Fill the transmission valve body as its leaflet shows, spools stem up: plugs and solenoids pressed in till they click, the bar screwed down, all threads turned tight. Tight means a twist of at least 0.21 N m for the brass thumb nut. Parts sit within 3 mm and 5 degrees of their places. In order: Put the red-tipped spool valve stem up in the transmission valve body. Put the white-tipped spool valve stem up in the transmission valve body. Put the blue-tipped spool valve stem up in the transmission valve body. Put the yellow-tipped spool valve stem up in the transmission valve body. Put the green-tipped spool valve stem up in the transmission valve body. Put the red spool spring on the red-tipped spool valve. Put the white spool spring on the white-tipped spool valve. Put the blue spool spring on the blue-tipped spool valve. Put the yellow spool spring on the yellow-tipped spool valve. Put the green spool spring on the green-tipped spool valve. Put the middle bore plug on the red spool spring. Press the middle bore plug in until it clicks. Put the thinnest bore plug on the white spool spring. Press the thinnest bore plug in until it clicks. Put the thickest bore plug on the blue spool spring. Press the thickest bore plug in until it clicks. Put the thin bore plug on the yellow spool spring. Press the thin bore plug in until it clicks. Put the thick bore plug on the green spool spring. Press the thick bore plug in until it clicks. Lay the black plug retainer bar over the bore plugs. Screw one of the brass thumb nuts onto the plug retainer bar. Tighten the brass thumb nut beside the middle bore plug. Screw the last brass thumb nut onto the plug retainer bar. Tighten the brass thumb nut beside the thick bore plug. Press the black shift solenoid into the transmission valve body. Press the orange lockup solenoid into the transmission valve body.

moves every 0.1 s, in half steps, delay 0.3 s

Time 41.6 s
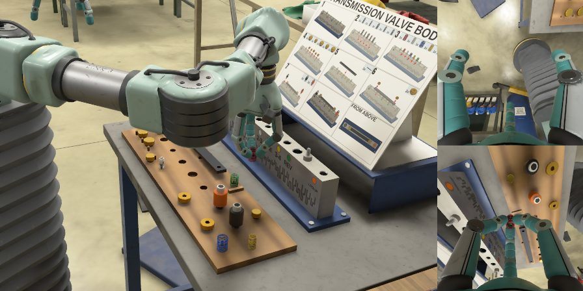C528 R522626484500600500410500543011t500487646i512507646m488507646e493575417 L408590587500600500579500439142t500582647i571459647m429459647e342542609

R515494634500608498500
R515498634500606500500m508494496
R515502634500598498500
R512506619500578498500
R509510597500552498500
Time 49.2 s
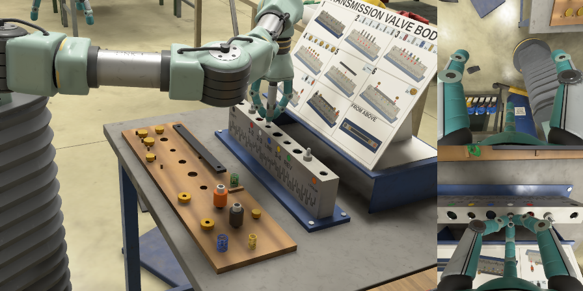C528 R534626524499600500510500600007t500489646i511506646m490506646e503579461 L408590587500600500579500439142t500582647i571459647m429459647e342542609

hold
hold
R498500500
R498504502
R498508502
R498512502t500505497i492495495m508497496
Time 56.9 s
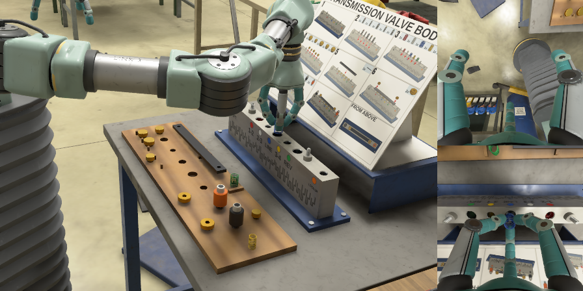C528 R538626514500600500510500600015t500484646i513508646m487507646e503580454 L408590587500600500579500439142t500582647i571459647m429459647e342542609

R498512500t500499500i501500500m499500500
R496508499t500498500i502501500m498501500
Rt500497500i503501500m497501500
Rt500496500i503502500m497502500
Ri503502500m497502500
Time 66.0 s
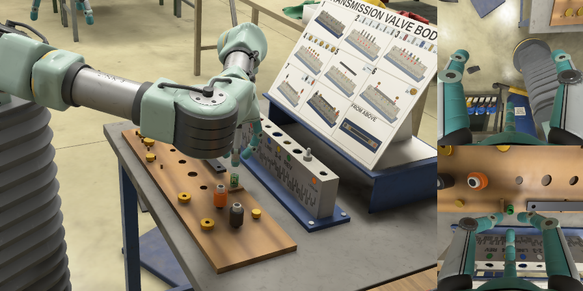C528 R514637494500600500507500600030t500477646i520511646m480512646e496585426 L408590587500600500579500439142t500582647i571459647m429459647e342542609

R498572498t500508500i493496500m506496500
R498566500t500503499i495498498m504497498
R498542500t500502500i498499500m502499500
R496520499t500504501i497498501m503498501
Rt500503501m502499501
R496498499t500504500i497498500m504498500
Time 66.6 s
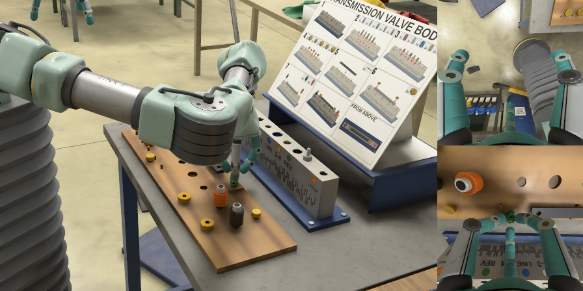C528 R514647494500600499507501600019t500483646i515509646m485509646e496588426 L408590587500600500579500439142t500582647i571459647m429459647e342542609

Rt500502498i496498497m504498497
Rt500506497i492495495m508495496
R498484500t500508496i489494494m511494494
R498460500
R509430497i490495495m510495495
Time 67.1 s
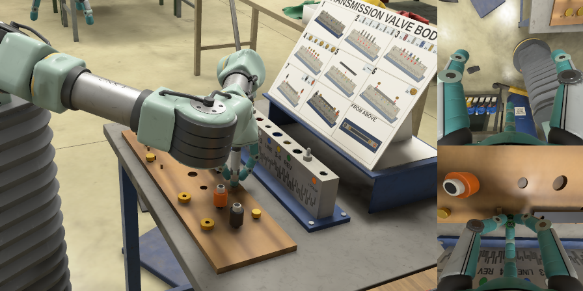C528 R514650494500600500507500600015t500485647i513508647m486508647e496589426 L408590587500600500579500439142t500582647i571459647m429459647e342542609

R527406494
R556396491500502500500i491494495
R585398489
R608414495500504500500
R623438503
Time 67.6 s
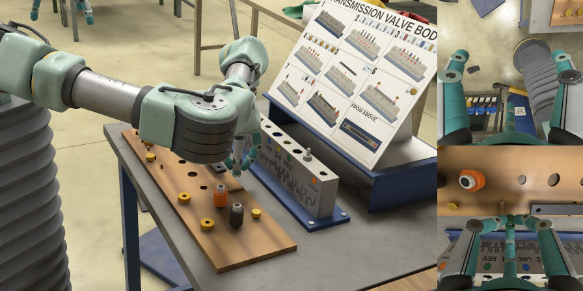C528 R516641493500600500507500600013t500486646i512507646m487507646e496586426 L408590587500600500579500439142t500582647i571459647m429459647e342542609

R620464511
R600488518500502498500
R568502517
R535504512
hold
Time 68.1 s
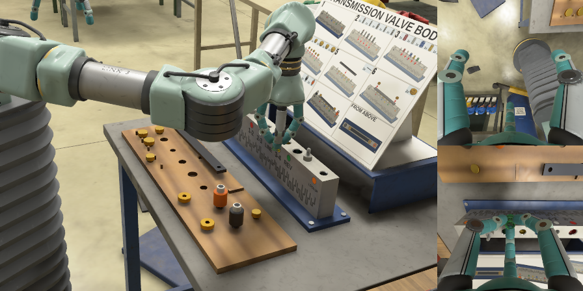C528 R537626493499600500509500600013t500486646i513507646m487507646e500581435 L408590587500600500579500439142t500582647i571459647m429459647e342542609

R500498500
hold
R498498500
hold
hold
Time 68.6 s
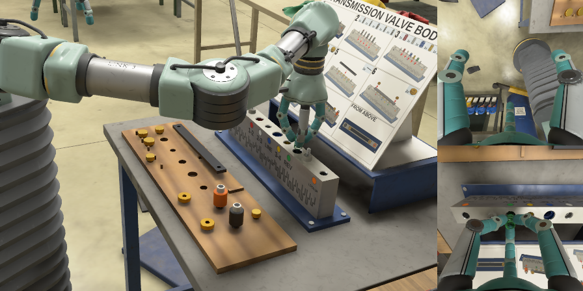C528 R547626495500600500510500600013t500486646i513507646m487507646e501580442 L408590587500600500579500439142t500582647i571459647m429459647e342542609

R496500501
R496504501
R496510501
R498512500t500505497i493496496m507496496
R498514500t500502499i498499499m502498499
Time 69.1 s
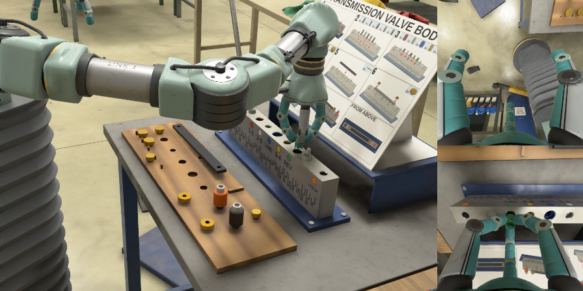C528 R547626495500600500510500600013t500486646i513507646m487507646e501581442 L408590587500600500579500439142t500582647i571459647m429459647e342542609

R496512499t500499500i501500500m499500500
R496508499t500498500i502501500m498501500
Rt500497500i503502500m497502500
Rt500496500i503502500m497502500
Rt500495500i504502500m496503500
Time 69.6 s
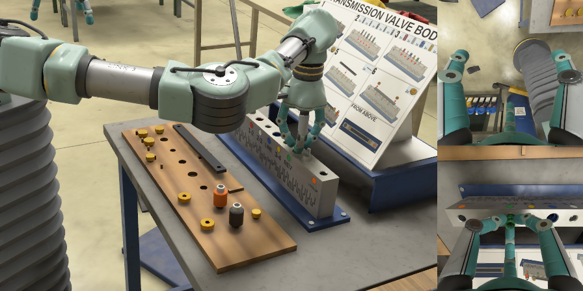C528 R547630495500600500510500600016t500484646i514508646m486508646e501582442 L408590587500600500579500439142t500582647i571459647m429459647e342542609

Ri503502500
hold
R494488501
R489474504
R469468519500488500500t500496500i503502500m497502500
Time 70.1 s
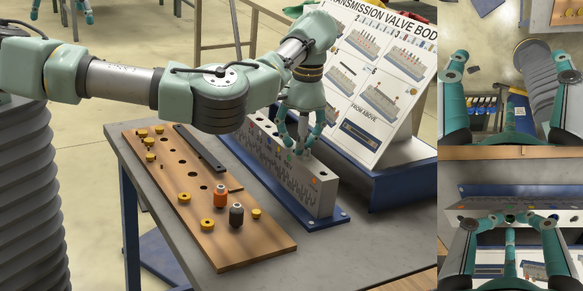C528 R547630495500600500510500600026t500479646i518510646m481511646e501582442 L408590587500600500579500439142t500582647i571459647m429459647e342542609

R441472539500470500500
R412484559500448500500
R393496572500426500500
R385504577500412500500
R382510579500406500500
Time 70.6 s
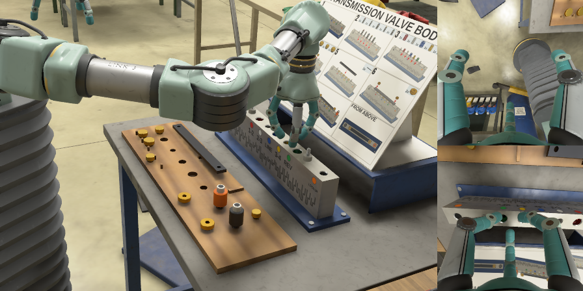C528 R541626499500600500501500600033t500475646i521512646m479512646e501581442 L408590587500600500579500439142t500582647i571459647m429459647e342542609

R382512579500404500500
R382512581500402502500
R382514581500402502500
R382514581500402502500
R382516579500402500500
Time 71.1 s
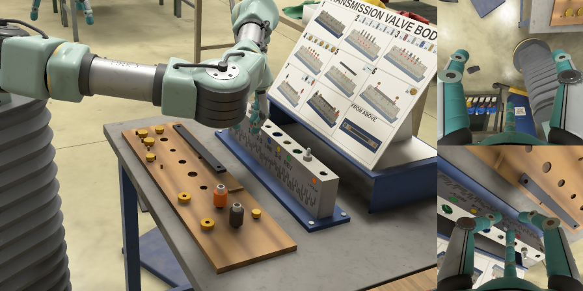C528 R519628515501600500442501582035t500474646i522513646m478513646e502582447 L408590587500600500579500439142t500582647i571459647m429459647e342542609

R382518579500402500500
R382518579500402500500
R382518579500402502500
R382518579500406502500
R385520577500414500500
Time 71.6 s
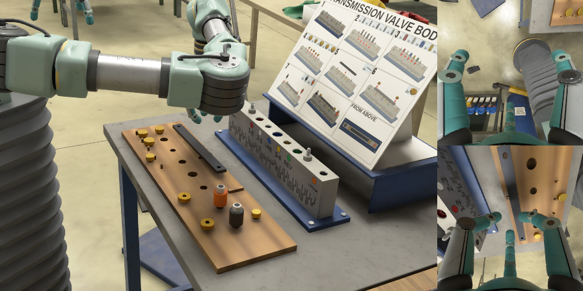C528 R495632532501600500403501525035t500474646i522513646m478513646e502584461 L408590587500600500579500439142t500582647i571459647m429459647e342542609

R396518571502432500500
R412514557502456500500
R439508539502476500500
hold
R487500506
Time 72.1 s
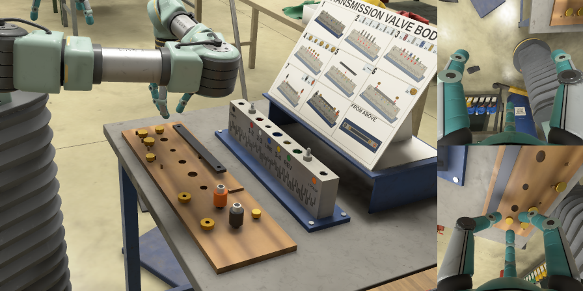C528 R473636548501600499406500465035t500474646i522513646m478513646e499585482 L408590587500600500579500439142t500582647i571459647m429459647e342542609

hold
hold
hold
hold
hold
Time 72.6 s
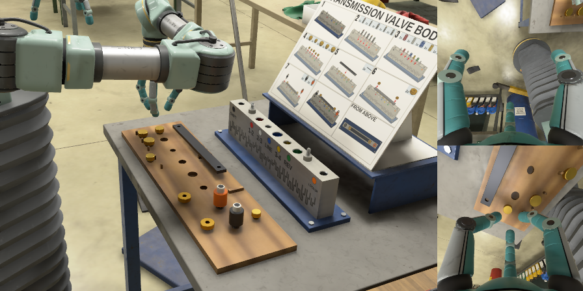C528 R467637552501600500409501458035t500474646i522513646m478513646e497586489 L408590587500600500579500439142t500582647i571459647m429459647e342542609

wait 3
R500510500500488500500
R502524502500474500500
R503534505500462500500
R501536504500456500500
R501536504500454500500
R500538502500454500500t500503500i497498500m503498500
R500542500500466500500t500508500i494496500m506496500
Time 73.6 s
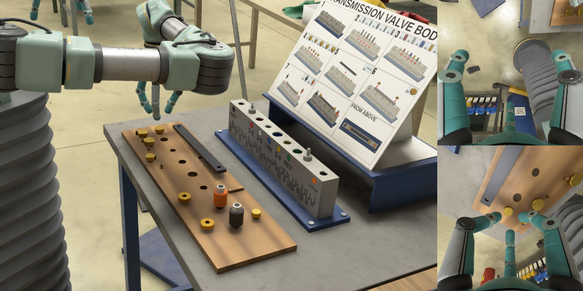C528 R468640553500600500414500449035t500474646i522513646m478513646e497587489 L408590587500600500579500439142t500582647i571459647m429459647e342542609

R500542500500480500500t500503499i496498498m504498498
R498532498t500502500i498499500m502499500
Rt500504501i497498501m503498501
R498504498t500503501i498499501m502499501
Rt500504500i497498500m504498500
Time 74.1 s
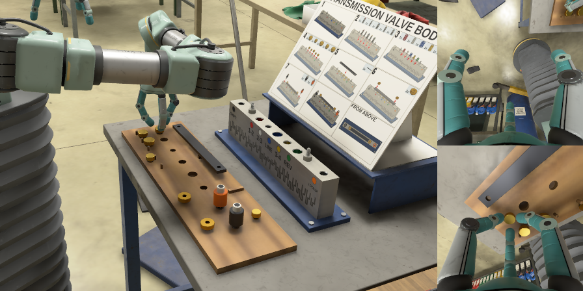C528 R468649554500600500431500427024t500480646i517510646m482510646e496590489 L408590587500600500579500439142t500582647i571459647m429459647e342542609

Rt500503498i496498498m504497498
Rt500507496i491495495m509494495
R500486498500502500500t500510495i486492492m513492492
R507464495500504500500i487493493
R525440486500528500500i488493494
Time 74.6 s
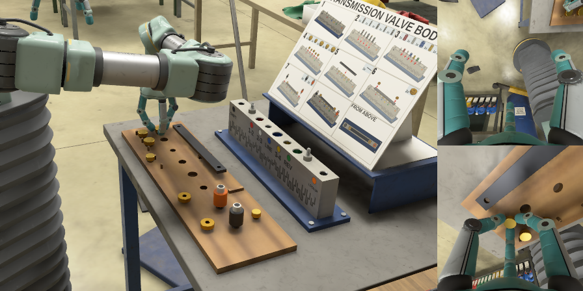C528 R468651553500600500432500427020t500482647i516509647m484509647e496591489 L408590587500600500579500439142t500582647i571459647m429459647e342542609

R551426472500566500500m512493494
R575424459500604500500
R593430452500628500500
R601436449500638500500
R605440450500642500500
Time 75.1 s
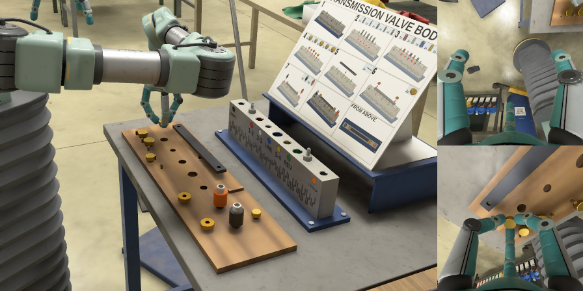C528 R472644552500600500423500436017t500483646i515508646m485508646e498587486 L408590588500600500579500439142t500582647i571459647m429459647e342542609

R607446452500644500500
R606450454498644500500
R610458457498644500500
R614464459498644498500
R617474464498644498500
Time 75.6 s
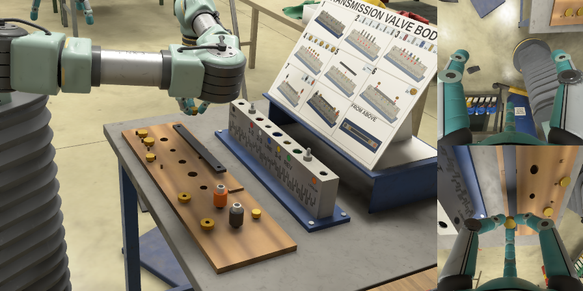C528 R492631542499600500404499526017t500483646i514508646m485508646e501583473 L408590587500600500579500439142t500582647i571459647m429459647e342542609

R620486470498640498500e501484494
R610500481500618498500
R592512492500582498500
R562516502500546498500
R532512503
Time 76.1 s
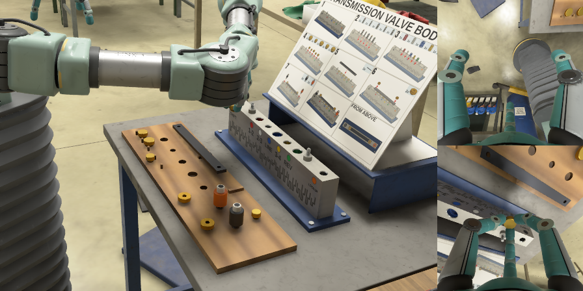C528 R516625534500600500473500596017t500483646i514508646m485508646e502581466 L408590587500600500579500439142t500582647i571459647m429459647e342542609

hold
hold
hold
hold
hold
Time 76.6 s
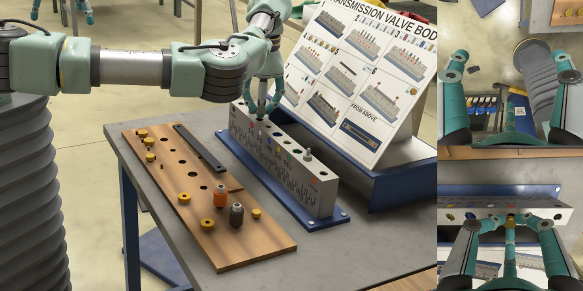C528 R530628533500600500510500599017t500483646i514508646m485508646e502581469 L408590587500600500579500439142t500582647i571459647m429459647e342542609

R496496501
hold
hold
hold
R496500501
R496504501t500507497i491495496m509494496
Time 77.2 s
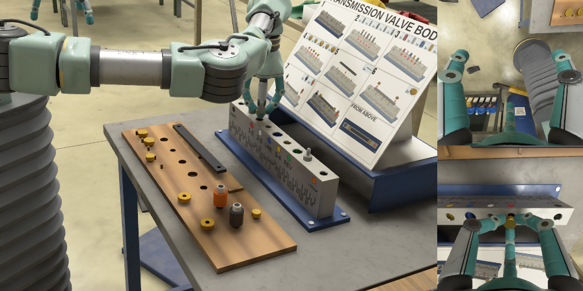C528 R530628533500600500510500599017t500483646i514508646m485508646e502581469 L408590587500600500579500439142t500582647i571459647m429459647e342542609

R496508501t500502499i497498499m503498499
R496510501t500499500i501500500m499500500
R496508499t500498500i502501500m498501500
Rt500498500
hold
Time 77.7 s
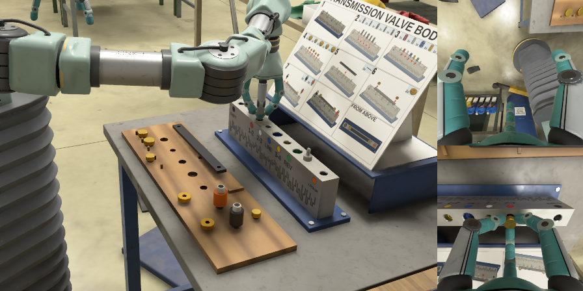C528 R529629534500600500510500599019t500482646i515508646m485509646e502581469 L408590587500600500579500439142t500582647i571459647m429459647e342542609

hold
R496496499t500499500i502501500m499501500
hold
R496490499t500498500i502501500m498501500
R496482497i501501500
R496478497t500504500i496498500m504498500
R496480497t500509500i496498500m504498500
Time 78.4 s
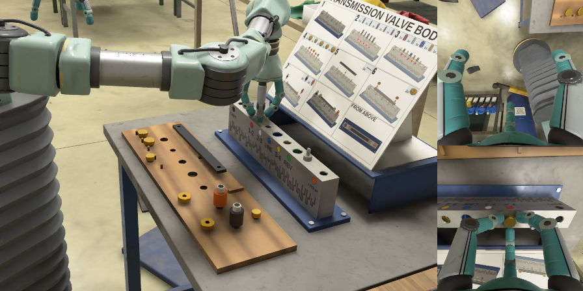C528 R529630534500600500510500600025t500479646i518510646m482510646e502582469 L408590587500600500579500439142t500582647i571459647m429459647e342542609

Rt500504500m504498500
Rt500504500i496498500m504498500
Rt500503500m504498500
R498498500i496498500
R498502500t500507497i490495495m510494495
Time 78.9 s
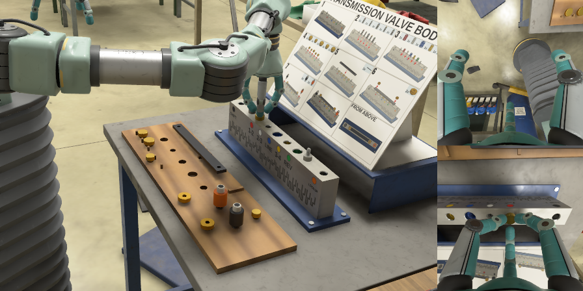C528 R529627533500600500510500600017t500484646i515508646m485509646e502581469 L408590587500600500579500439142t500582647i571459647m429459647e342542609

R496508499t500500501i498499500m501499500
R496512499t500507497i492495495m509495495
R496516499t500497501i503502502m497502502
R496520499
R496526499t500496502m495503503
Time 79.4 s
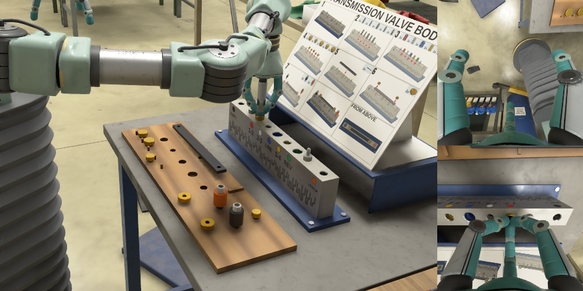C528 R529628533500600500510500599003t500490646i508505645m492505645e502581469 L408590587500600500579500439142t500582647i571459647m429459647e342542609

R498528500i505503503
R498528500t500496502i506504504m494505504
Rt500495503i506505505m493505505
Rt500497502i505504504m495504504
Rt500502499i498500500m501500500
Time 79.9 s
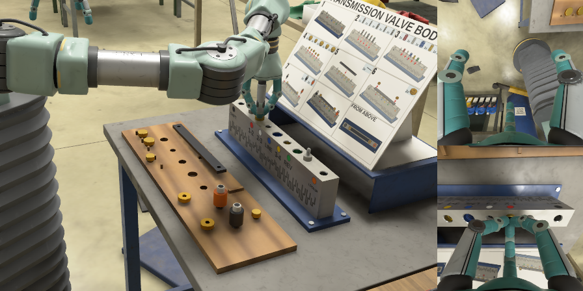C528 R529629533501600501510499599001t500490645i507503644m493503644e502582469 L408589587500600500579500439142t500582647i571459647m429459647e342542609

Rt500507497i493497496m507497496
R498524500
R498504500t500509496i490496495m510496495
R497482495t500510496i489495494m511494494
R496470477t500504498i495498497m505498497
R494464448t500494500i506505501m494505501
R490472409t500486502i514509503m486509503
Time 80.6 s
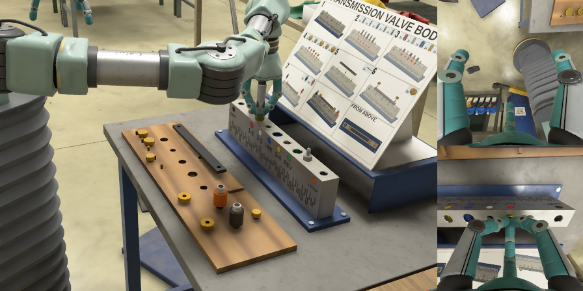C528 R529629533500600500510500599000t500490644i506503643m494503643e502582470 L408590587500600500579500439142t500582647i571459647m429459647e343543609

R487486378t500487502
R488502360
R488512356
R488518358
R488520360m499501500
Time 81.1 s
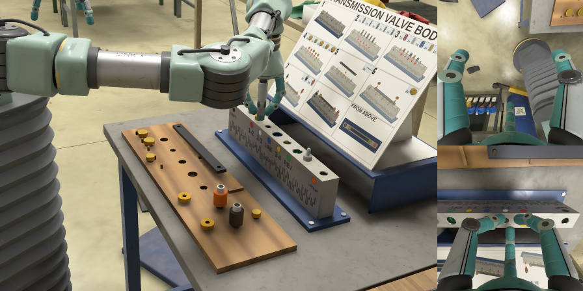C528 R528625522500600500510500600023t500479646i516509646m484509646e503580457 L408590587500600500579500439142t500582647i571459647m429459647e342542609

R488522360
R488524360
R488528360
R489530367
R489530387
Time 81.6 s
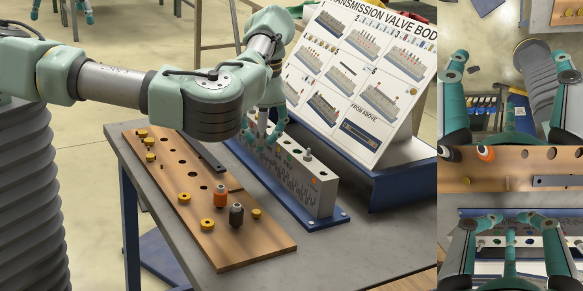C528 R526629493500600500510500600030t500477646i520511646m480512646e498580429 L408590587500600500579500439142t500582647i571459647m429459647e342542609

R491528416
R494518450
hold
hold
hold
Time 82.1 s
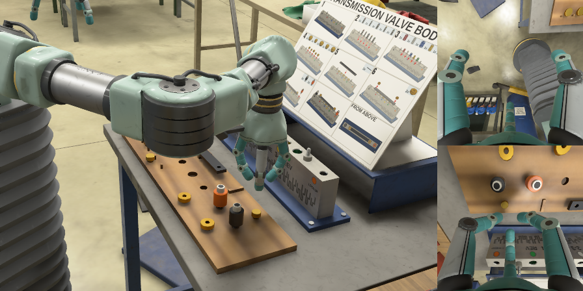C528 R524635467500600500510500600030t500477646i520511646m480512646e487574407 L408589587500600500579500439142t500582647i571459647m429459647e342542609

hold
hold
R496514499
R496534499
R496556499
R496566499t500504500i497498500m503498500
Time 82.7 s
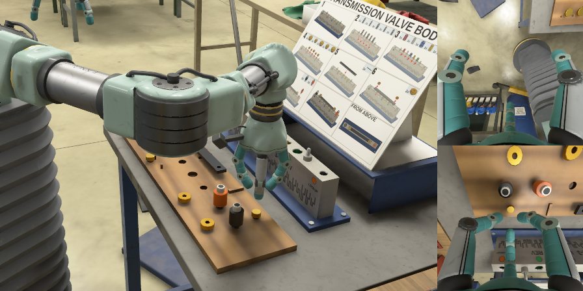C528 R524637464500600500510500600030t500477646i520511646m480512646e486573405 L408590587500600500579500439142t500582647i571459647m429459647e342542609

R498560500t500510500i496498500m509495500
R496548499t500504500m504498500
R496528499t500505500i496498500m504497500
R496512499i496498500m503498500
Ri496498500
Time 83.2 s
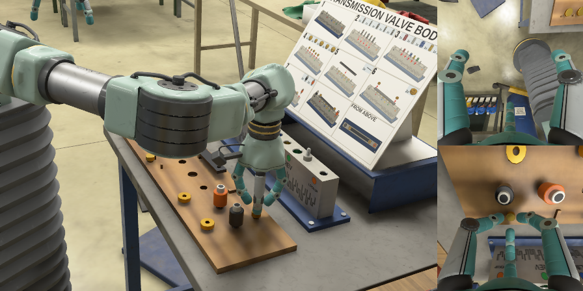C528 R524647464500600500510500600023t500481646i518510646m483510647e487574406 L408590587500600500579500439142t500582647i571459647m429459647e342542609

Rt500502499i497498498m504498498
Rt500506497i492495496m509495495
Rt500510495i487493493m513493492
Rt500510495i487493493
R498494502
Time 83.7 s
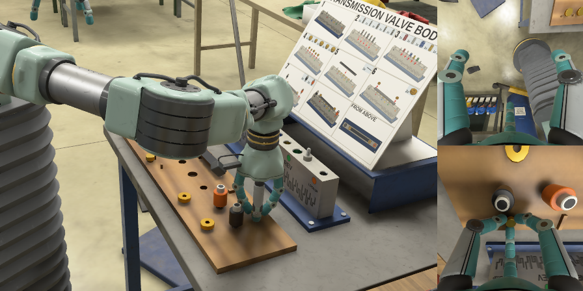C528 R524651464500600500510500599016t500485647i515508647m486508647e487575407 L408590587500600500579500439142t500582647i571459647m429459647e342542609

R497474506
R495452517
R495434548
R492426580
R493428608
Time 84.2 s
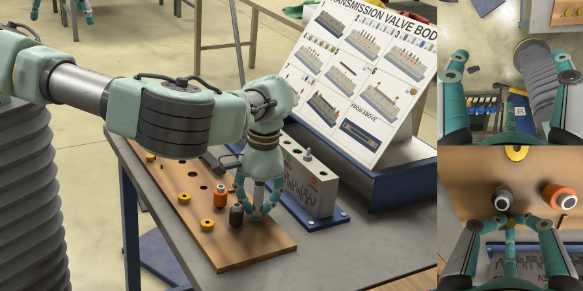C528 R524651465500600500510500599013t500486646i514508646m487507646e487575407 L408590587500600500579500439142t500582647i571459647m429459647e342542609

R495432625
R498438631
R501442636e549512627
R505448636e542502632
R511454635e535498639
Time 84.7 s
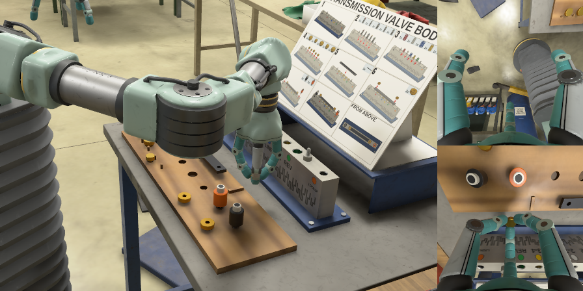C528 R524637480500600500510500600013t500486646i514508646m487507646e493579417 L408590587500600500579500439142t500582647i571459647m429459647e342542609

R521464635e526498644
R532476631e517496646
R540492606e509496625
R541504575e503496598
R528504539
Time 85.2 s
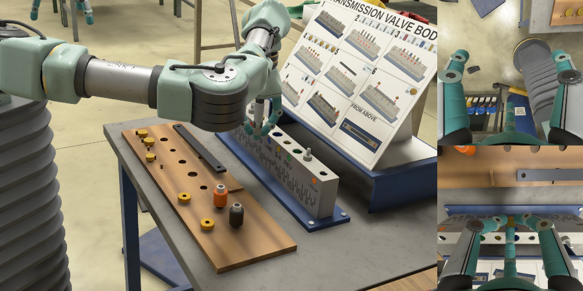C528 R526628508500600500510500600013t500486646i514508646m487507646e502581443 L408590587500600500579500439142t500582647i571459647m429459647e342542609

R514502516
hold
hold
hold
hold
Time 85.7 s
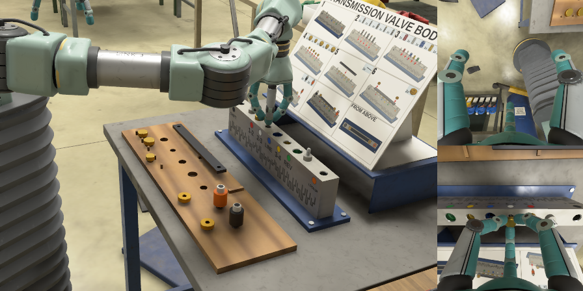C528 R534628524500600499510501600013t500486646i514508646m487507646e503580461 L408590587500600500579500439142t500582647i571459647m429459647e342542609

R498502500
R498506500t500507497i490495495m509495496
R498510498t500502499i496498499m503498499
R496510497t500499500i501500500m499500500
Rt500498500i502501500m499501500
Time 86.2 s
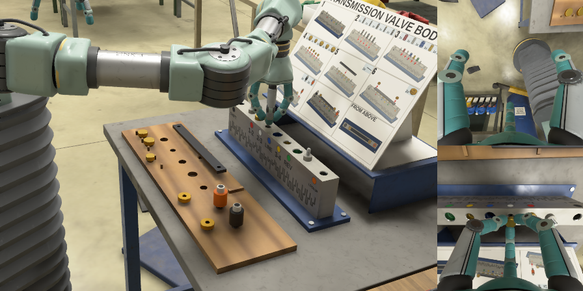C528 R534628524500600500510500600013t500486646i514508646m487507646e503580461 L408590587500600500579500439142t500582647i571459647m429459647e342542609

R496502499t500497499i503502499m498502499
Rt500498500
Rt500498500i501501500
Rt500498501m498501501
hold
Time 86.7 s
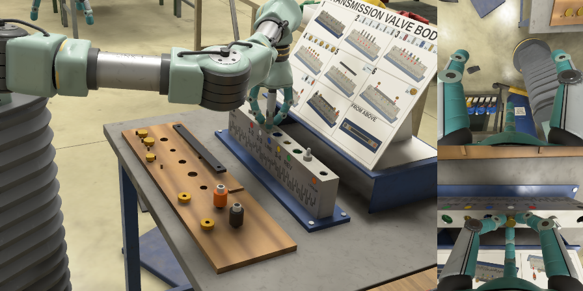C528 R534630524500600500510500600018t500484646i516509646m485508646e503581461 L408590587500600500579500439142t500582647i571459647m429459647e342542609

R496492499
R496482499t500499500
R496476499t500505500i496498500m504497500
R496478499
Rt500505500i496498500m505497500
Rt500504500i496498500m505498500
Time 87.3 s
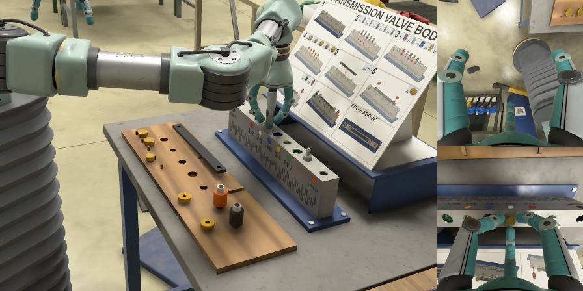C528 R534629524500600500510500599023t500481647i517510646m483510647e503581461 L408590587500600500579500439142t500582647i571459647m429459647e342542609

Rt500503500i496498500
R496498499t500503498i496498498m505497497
R496502499t500511494i486492492m514491491
R496508499t500503499i496498498m504497498
R496512499t500507497i491495495m509495495
